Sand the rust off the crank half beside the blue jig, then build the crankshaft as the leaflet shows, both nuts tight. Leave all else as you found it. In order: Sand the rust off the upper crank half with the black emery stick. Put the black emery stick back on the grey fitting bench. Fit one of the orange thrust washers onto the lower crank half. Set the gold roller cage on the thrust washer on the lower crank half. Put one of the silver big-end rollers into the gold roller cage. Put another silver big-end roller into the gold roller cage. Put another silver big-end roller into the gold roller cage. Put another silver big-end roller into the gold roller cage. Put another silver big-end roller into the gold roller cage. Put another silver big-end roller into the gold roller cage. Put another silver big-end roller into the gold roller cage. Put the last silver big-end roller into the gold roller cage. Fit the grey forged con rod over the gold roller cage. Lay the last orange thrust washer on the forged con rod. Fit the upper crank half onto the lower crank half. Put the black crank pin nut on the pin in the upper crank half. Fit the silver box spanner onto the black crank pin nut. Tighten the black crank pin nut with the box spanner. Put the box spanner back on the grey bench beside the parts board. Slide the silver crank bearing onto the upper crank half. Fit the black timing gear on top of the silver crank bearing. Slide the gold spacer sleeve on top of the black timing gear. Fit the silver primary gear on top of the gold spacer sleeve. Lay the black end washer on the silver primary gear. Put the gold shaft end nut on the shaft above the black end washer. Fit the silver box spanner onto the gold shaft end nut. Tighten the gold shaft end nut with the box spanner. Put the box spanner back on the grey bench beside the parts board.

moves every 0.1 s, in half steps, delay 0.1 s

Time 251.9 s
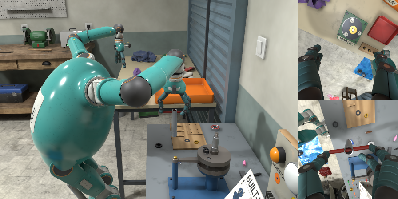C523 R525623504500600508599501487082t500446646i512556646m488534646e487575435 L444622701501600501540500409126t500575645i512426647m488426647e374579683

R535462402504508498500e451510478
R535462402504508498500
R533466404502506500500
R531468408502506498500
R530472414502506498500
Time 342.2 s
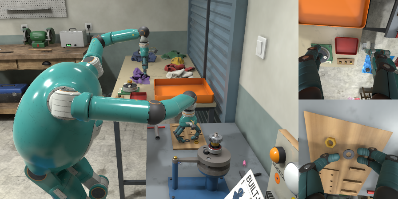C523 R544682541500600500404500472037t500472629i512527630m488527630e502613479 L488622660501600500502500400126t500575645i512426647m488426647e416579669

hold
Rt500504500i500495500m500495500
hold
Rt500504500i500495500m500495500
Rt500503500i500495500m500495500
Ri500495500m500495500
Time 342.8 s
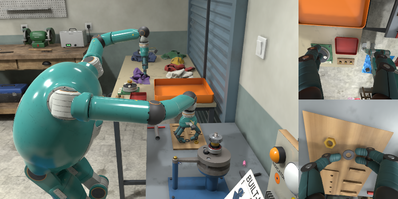C523 R544683541500600500404500472029t500476629i512522630m488523630e502613479 L488622660501600500502500400126t500575645i512426647m488426647e416579669

R500502500t500502500i500495500m500495500
R500504500t500503500i500495500m500495500
R500506500t500504500i500495500m500495500
Rt500504500i500496500m500495500
Rt500499500i500500501m500500501
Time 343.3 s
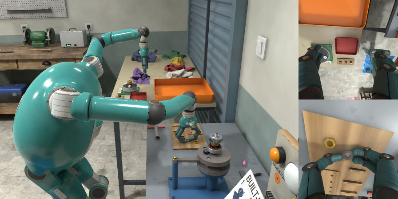C523 R544683541500600500404500472019t500479629i512516630m488516630e502613479 L488622660501600500502500400126t500575645i512426647m488426647e416579669

Rt500502499i500499499m500499499
R500504500t500503499i500498499m500498499
Rt500503499
Rt500503499
Rt500503499i500497499m500497499
hold
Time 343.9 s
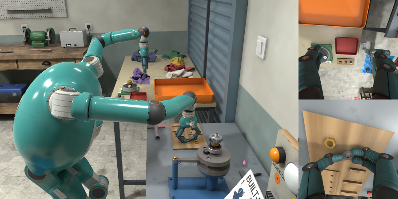C523 R544683541500600500404500472017t500480629i512514630m488515630e502613479 L488622660501600500502500400126t500575645i512426647m488426647e416579669

hold
R500488498
R498472494
R500450476
R502434452502502500500
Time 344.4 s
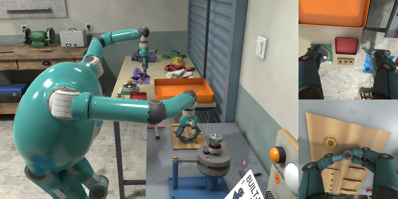C523 R544680540500600500404500472017t500480629i512514630m488514630e502612478 L488622660501600500502500400126t500575645i512426647m488426647e416579669

R505420430
R504414418500502502500
R504412414500504502500
R505414412
R505416408500504500500
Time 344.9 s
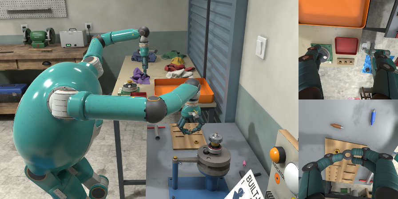C523 R545659521500600501403500475017t500480629i512514630m488514630e502600459 L488622660501600500502500400126t500575645i512426647m488426647e416579669

R505418408498504500500
R505420406
R505422404500504502500
R505424402
R505430400500504500500
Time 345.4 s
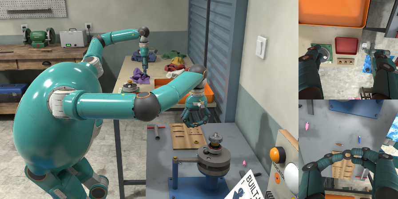C523 R546636496500600501402500478016t500480629i512514630m488514630e496589441 L488622660501600500502500400126t500575645i512426647m488426647e416579669

R505436402
R505448408498502500500
R504462418
R503474428500502500500
R502486446
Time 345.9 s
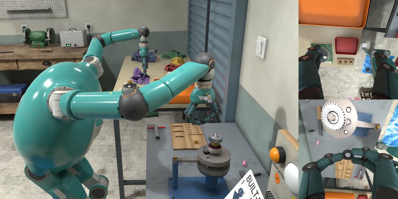C523 R547621471500600501402501480016t500480629i512514630m488514630e488583429 L488622660501600500502500400126t500575645i512426647m488426647e416579669

R501496466
R501500484
hold
hold
hold
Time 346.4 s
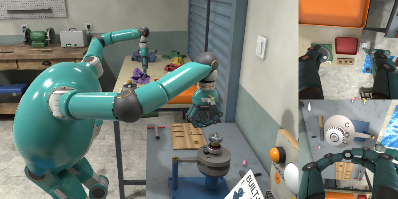C523 R547619462500600501402500481016t500480629i512514630m488514630e485582426 L488622660501600500502500400126t500575645i512426647m488426647e416579669

R506502496
R515502489
R523502484
R527502482498500500500
R528502480
R528502480
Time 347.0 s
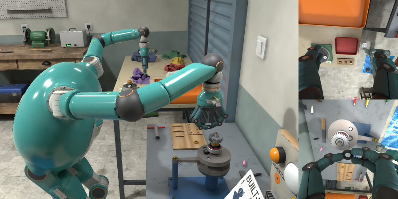C523 R551619459500600500402500481016t500480629i512514630m488514630e487582428 L488622660501600500502500400126t500575645i512426647m488426647e416579669

R523506484
R517508487
R509510491
R504508498
R500506500500502498500
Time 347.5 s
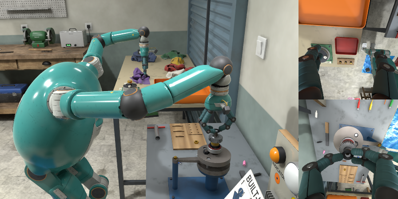C523 R557621455500600500402500481016t500480629i512514630m488514630e489583431 L488622660501600500502500400126t500575645i512426647m488426647e416579669

R500502500
R500500500500500500500
hold
hold
R500502500
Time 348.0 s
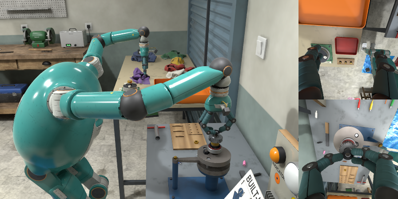C523 R557622455501600500402501481016t500480629i512514630m488514630e489583431 L488622660501600500502500400126t500575645i512426647m488426647e416579669

R500504500
R500508500
R500510500
R500510500
R500510500t500504498i500498500m500498500
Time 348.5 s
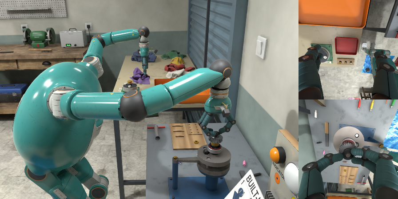C523 R557623455501600500402501481016t500480629i512514630m488514630e489584430 L488622660501600500502500400126t500575645i512426647m488426647e416579669

R500512500
R500512500
R500510500
R500500500
hold
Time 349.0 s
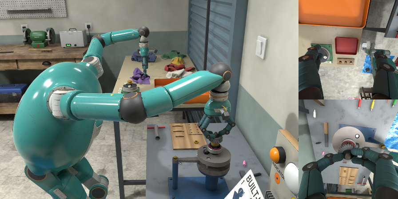C523 R557626455501600500402501481016t500481629i512514630m488514630e489585430 L488622660501600500502500400126t500575645i512426647m488426647e416579669

hold
R500500500
hold
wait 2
R500496500
R500494500
